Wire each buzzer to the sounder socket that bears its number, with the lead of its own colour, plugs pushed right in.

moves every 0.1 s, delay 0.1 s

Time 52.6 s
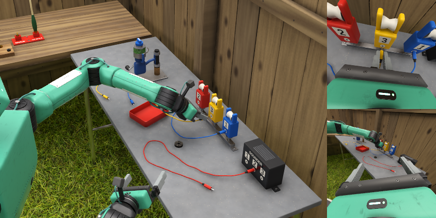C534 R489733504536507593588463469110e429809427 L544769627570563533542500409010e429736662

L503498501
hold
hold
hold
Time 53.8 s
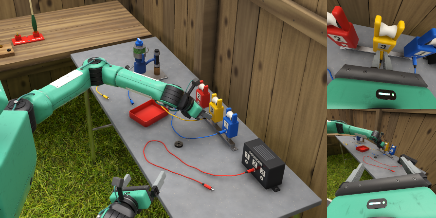C534 R489733503536507593588463469110e430809427 L548768628569565532543500410010e432735660

L497499498
hold
hold
hold
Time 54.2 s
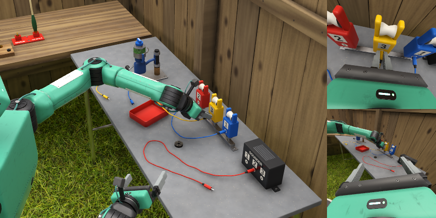C534 R490733504536507593588463469110e430809427 L548769628570563533543500410010e431735661

hold
L498499498500500499530
hold
hold
hold
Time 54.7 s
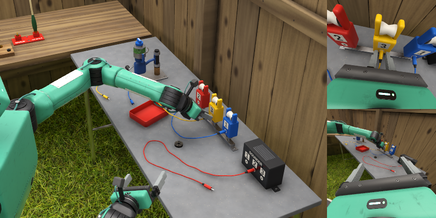C534 R489733504536507593588463469110e430809427 L547769628571563533543499410033e431735661

hold
hold
L495495497
L488488494
L476482489500504500500
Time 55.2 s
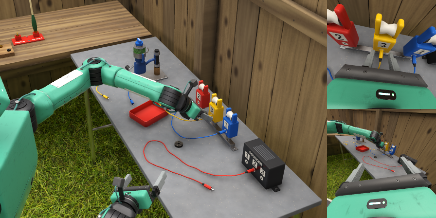C534 R489733504536507593588463469110e430809427 L546768627571563533543499410040e430735661

L464479485500509500500
L456482492501514500500
L455487507501517500500
L456494522500518500500
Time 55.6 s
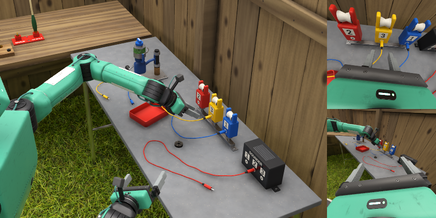C534 R489733504535507593588463469110e430809427 L531761624575563523529500404040e420733668

L458497531500519500500
L459498535500519500500
L460498537500518500500
L460499537501518500500
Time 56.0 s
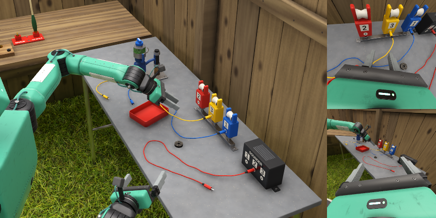C534 R489733504536507593588463469110e430809427 L514760637578563502502500400040e392734677

L461499537501518500500
L461498537501518500500e450502499
Re501501500 L460498537501518500500e456505497
L460499537500518500500e462508494
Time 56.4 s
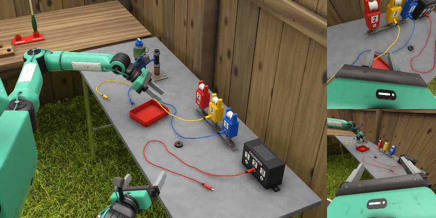C534 R489733504536507593588463469110e430809427 L497760653575563482477500403040e367733678

L459499536500518501500
L459500536501518501500
L459500536501518500500
L460501535501518500500
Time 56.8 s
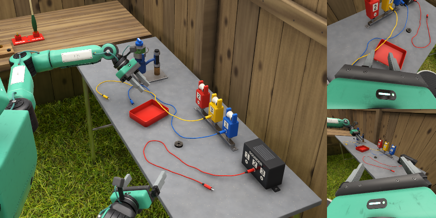C534 R489733504536507593588463469110e429809427 L480761669568564464453500412040e353736676

L461505533501519500500
L467512527501520500500e502506500
L474521520501520500500e509505502
L483525511501517501500
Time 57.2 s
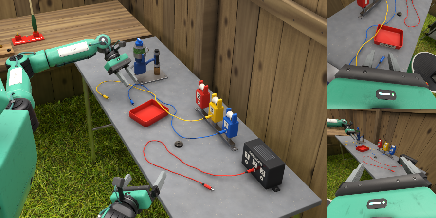C534 R489733504536507593588463469110e429809427 L464766683554564445428501431040e350739675

L492524503501512501500
L497517499501508500500
L499509498
hold
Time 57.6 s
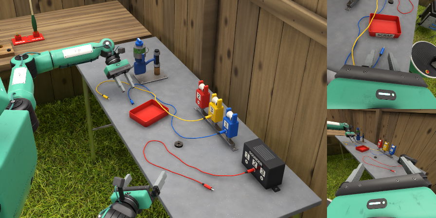C534 R489733504536507593588463469110e429809427 L462774684546564439420501440040e353739676

L499499499500500501500
hold
hold
hold
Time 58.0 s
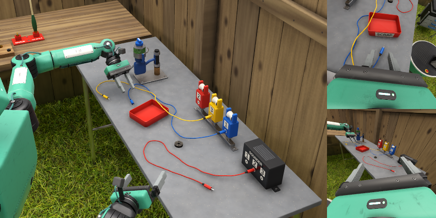C534 R489733504536507593588463469110e429809427 L462774683545564438420500441040e353739676

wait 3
L503505493500498500488
L506512487500496500500
L508518484500495500500
L509520484500494499500
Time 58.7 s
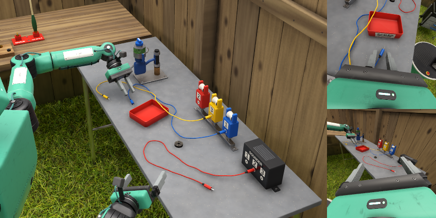C534 R489733504536507593588463469110e429809427 L465779679548565441422500437028e352739676

L507517488
L503513493
L501507497
hold
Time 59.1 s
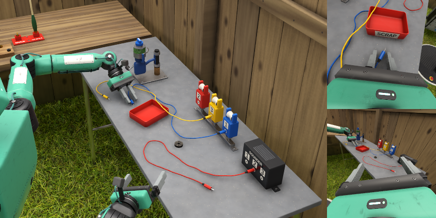C534 R489733504536507593588463469110e429809427 L467785676551564442424500434028e352739676

L500501499
Le501503500
hold
hold
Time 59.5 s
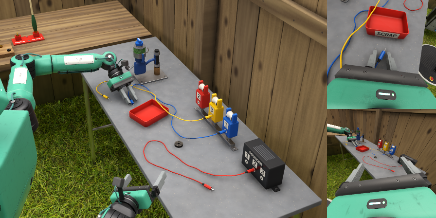C534 R489733504536507593588463469110e429809427 L467785676551564442424500434028e352739676

hold
hold
hold
L500501499501500500472
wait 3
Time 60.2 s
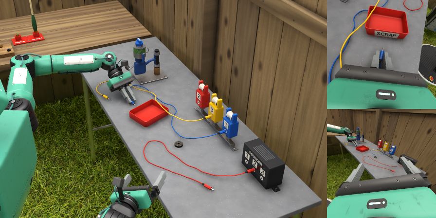C534 R489733504536507593588463469110e430809427 L466785676550564442424500434010e352739676

L501495499500499500500
L502483499
L506467498501496500500
L511454496501493500500
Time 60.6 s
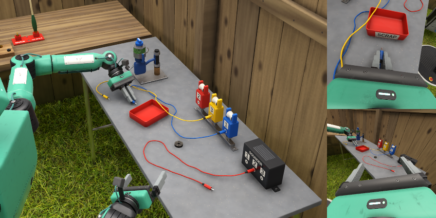C534 R490733504536507593588463469110e430809427 L467782676551564442425500434010e352739676

L521450494500490500500e509498502
L531454491499488500500e519499504
L541465489499487499500
L548477487500487499500
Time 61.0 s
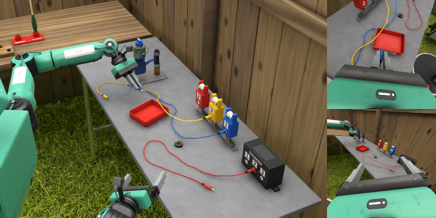C534 R489733504536507593588463469110e429809427 L476764674558565450435500424010e355738677

L552488484500488500500
L553495482500489500500
L551498478500488499500
L548500472500488499500
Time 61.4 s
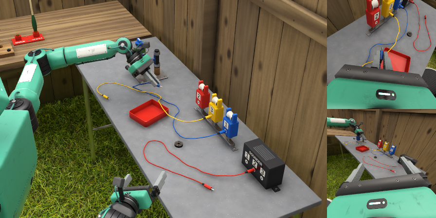C534 R489733504536507593588463469110e429809427 L498758668565565461449500414010e370735679

L543500466500488499500
L539500461500488500500
L535500457500488500500
L533501455500488500500
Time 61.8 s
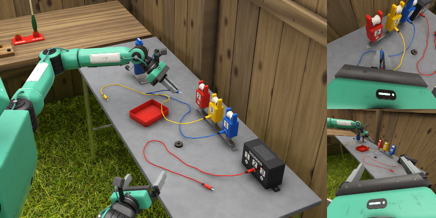C534 R489733504536507593588463469110e429809427 L517758655571565473465500406010e385733678

L530501453500489500500e540495492
L527501452499489500500e540494489
L525500451499489500500e544495487
L525501451500489500500e545494484
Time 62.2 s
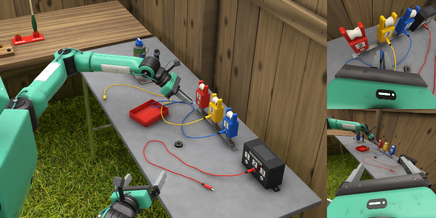C534 R489733504536507593587463469110e429808427 L530759636575565485480500402010e402731675

L525501451500489500500e549495480
L524500451500488500500e549497477
L522501450500488500500e551496472
L521501449500489500500e549494469
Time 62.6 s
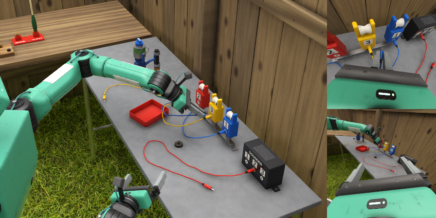C534 R489733504536507593588463469110e429808427 L541760615576565498497500400010e421729667

L520500448500489500500
L518500448500489500500
L515500447500489500500
L513501447500489500500
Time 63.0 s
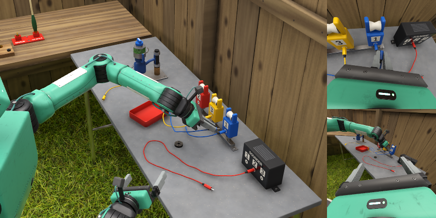C534 R489733504536507593588463469110e430809427 L550760594576564510513500401010e441727653

L512505448500488500500
L512513450500488500500e539501447
L513524457500488500500
L515535469500488500500
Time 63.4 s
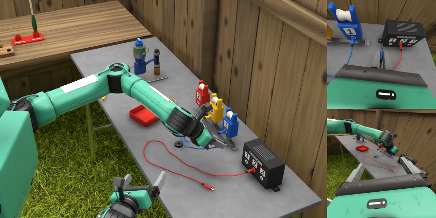C534 R489733504536507593588463469110e430809427 L556763572573564523530500405010e458727633

L517536484500491500500
L519523497500495500500
L516509503
L508502502
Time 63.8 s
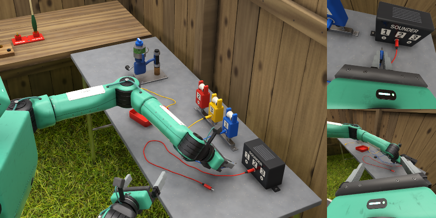C534 R490733503536507593588463469110e430809427 L564776564569564533542501409010e466733618

L502500501
hold
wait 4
L499498501
hold
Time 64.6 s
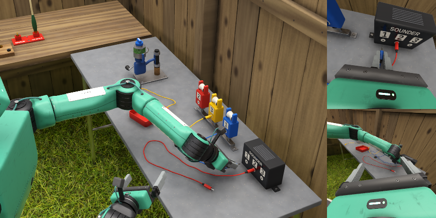C534 R489733503536507593588463469110e430809427 L566777565569564532542500409010e467734617

hold
hold
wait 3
L506500503
L513500506500499499500
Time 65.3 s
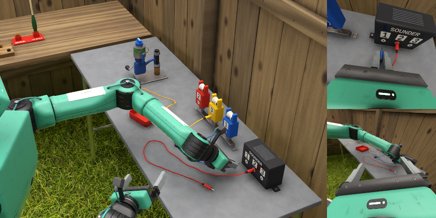C534 R489733503536507593588463469110e430809427 L566777565569564532542500409010e467734617

L513500507
L509499505
L507498503
L506498502
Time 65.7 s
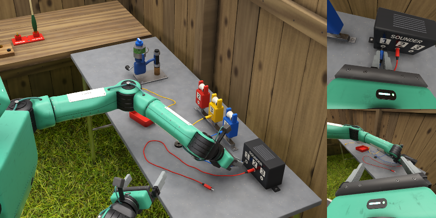C534 R489733503536507593588463469110e430809427 L572777568570564533543500410010e467734615

L504499502
hold
L500500502500500500500
hold
L500500502
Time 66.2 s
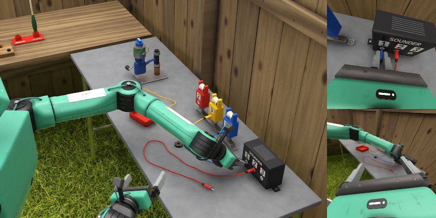C534 R489733503536507593588463469110e430809427 L573777568570564532542500409010e468734615

L504500503
L509499505
L511499506
L512499507
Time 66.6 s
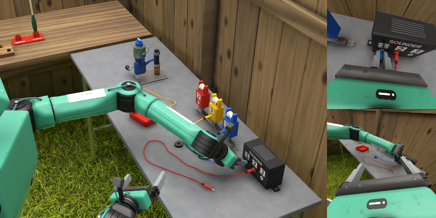C534 R489733503536507593588463469110e430809427 L575777569569564533542500409010e468735614

L509499505
hold
L503499503
L498499500
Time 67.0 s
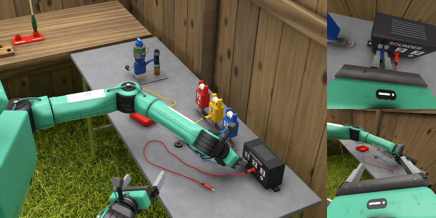C534 R489733503536507593588463469110e429809427 L575777569569565533543501410010e468735613

hold
L498499500
hold
hold
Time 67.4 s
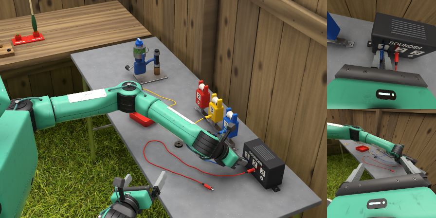C534 R490733503536507593588463469110e430809427 L575777569570564533542500409010e468735614

hold
hold
L498498500500500500530
hold
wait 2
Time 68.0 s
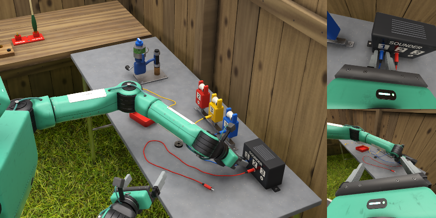C534 R489733503536507593588463469110e430809427 L575777569570564533542500409033e468735614

L498498499
L492492496
L483483492500501500500e498490505
L474470487500504500500e494483513
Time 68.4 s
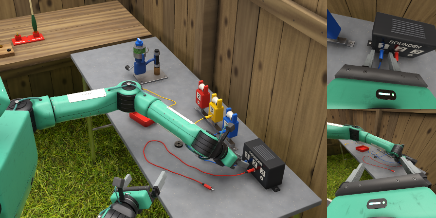C534 R489733503536507593588463469110e430809427 L574776568570564533542500409040e468734614

L468462486500508500500e491481519
L462463497500511500500e485483530
L458471510500514500500
L457480525500514500500
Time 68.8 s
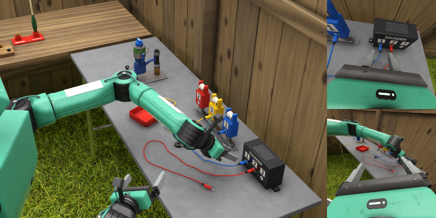C534 R489733503536507593588463469110e429809427 L561763564573564525533500406040e463727623

L458490534500513500500
L460496539501513501500
L461499541501513501500
L461498541500512500500e448504548
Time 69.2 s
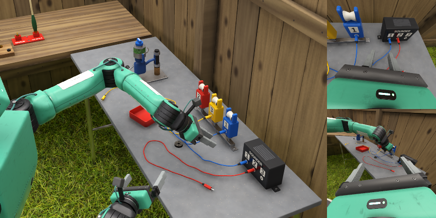C534 R489733504536507593588463469110e430809427 L544758577576564511514501401040e448726646

L461499541500512500500e445502543
L461499540500512500500
L461499540500512500500
L461499540500512500500
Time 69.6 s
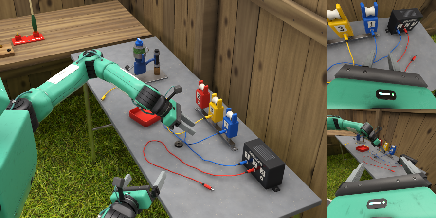C534 R489733504536507593588463469110e429809427 L528758594577564498496501400040e424728665

L460499540501512500500
L460499540501512500500
L461499539500512501500
L461499540500512501500
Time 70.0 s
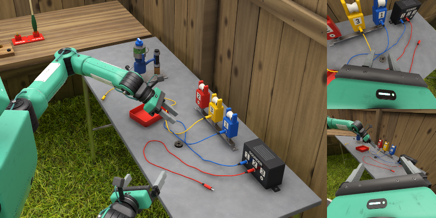C534 R489733504536507593588463469110e429809427 L511758611575564484479501402040e397731676

L460498540501512500500
L460498540501512500500
L460499539501512500500e448509497
L461499539500512500500e454511495
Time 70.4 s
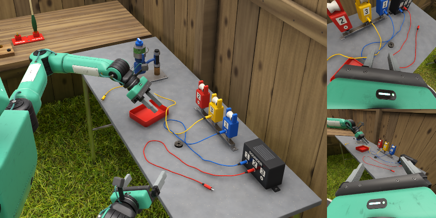C534 R489733504536507593588463469110e429809427 L495758628571565472462501407040e371735679

L460499540500512500500e459513493
L460499540501513500500e464513492
L459499539501513501500
L459499539501512501500
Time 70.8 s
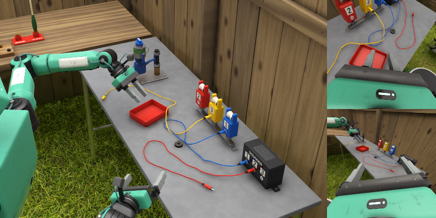C534 R489733504536507593588463469110e429808427 L476758647564565458445501417040e348741675

L460500540501512500500
L460499540501512500500e484511494
L459499540501512501500
L459499540501512501500
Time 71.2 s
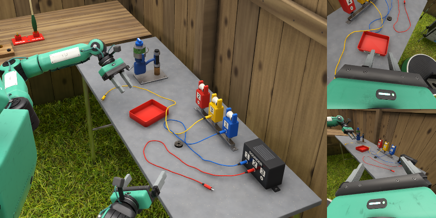C534 R489733504536507593588463469110e429808427 L461758662557565449433501426040e341744672

L459499540501513501500
L459503540501513501500
L461508539501514501500e503500501
L466521532501515501500e508502503
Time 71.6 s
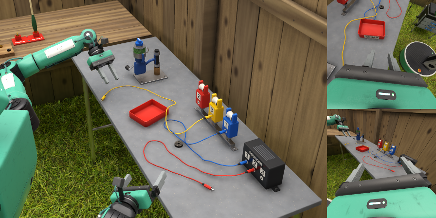C534 R489733504536507593588463469110e429809427 L442759682545565439419501441040e338745671

L472533523501516501500
L483534512501513501500
L493527503501509501500
L498516498
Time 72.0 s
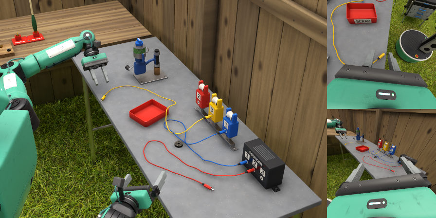C534 R489733504536507593588463469110e429809427 L432770690533565432410500457040e340746672

L499506498
hold
hold
hold
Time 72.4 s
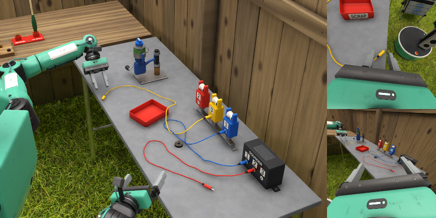C534 R489733504536507593588463469110e429809427 L432774690530566431408500460040e341745672

hold
L499499499500501500500
L500499499
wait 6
L500505494501502500496
